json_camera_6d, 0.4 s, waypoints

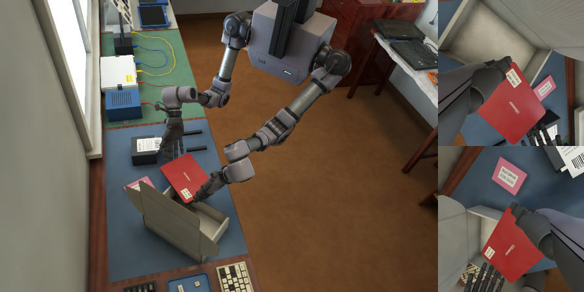R -166 16 1315, 39 79 -47, -39 60 70, 28, tips 55 104 74, 30 142 98, 5 151 105, -20 142 100, -44 121 87. L -84 111 1245, -71 -35 61, 10 -91 -41, 27, tips 55 -104 74, 30 -143 97, 5 -149 106, -20 -141 101, -44 -121 87. Base. Camera 1989, 7 -66 -75
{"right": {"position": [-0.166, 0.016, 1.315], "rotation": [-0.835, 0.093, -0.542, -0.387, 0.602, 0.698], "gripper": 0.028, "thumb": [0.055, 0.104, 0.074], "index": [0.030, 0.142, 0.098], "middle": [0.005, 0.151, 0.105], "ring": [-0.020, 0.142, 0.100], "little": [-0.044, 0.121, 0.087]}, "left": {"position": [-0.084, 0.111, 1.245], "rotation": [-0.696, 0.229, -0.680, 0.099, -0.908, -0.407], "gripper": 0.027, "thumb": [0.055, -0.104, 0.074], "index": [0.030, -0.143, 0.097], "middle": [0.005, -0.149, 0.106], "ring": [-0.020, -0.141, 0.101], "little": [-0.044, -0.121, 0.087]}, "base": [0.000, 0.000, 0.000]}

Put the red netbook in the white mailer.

{"right": {"position": [-0.156, 0.078, 1.271], "rotation": [-0.742, 0.182, -0.645, -0.479, 0.529, 0.700], "gripper": 0.013, "thumb": [0.055, 0.104, 0.074], "index": [0.030, 0.143, 0.097], "middle": [0.010, 0.143, 0.113], "ring": [-0.024, 0.133, 0.108], "little": [-0.044, 0.122, 0.085]}, "left": {"position": [-0.091, 0.141, 1.229], "rotation": [-0.638, 0.266, -0.723, -0.012, -0.942, -0.336], "gripper": 0.012, "thumb": [0.055, -0.104, 0.074], "index": [0.030, -0.142, 0.098], "middle": [0.012, -0.140, 0.114], "ring": [-0.026, -0.132, 0.109], "little": [-0.044, -0.122, 0.085]}, "base": [0.000, 0.000, 0.000]}
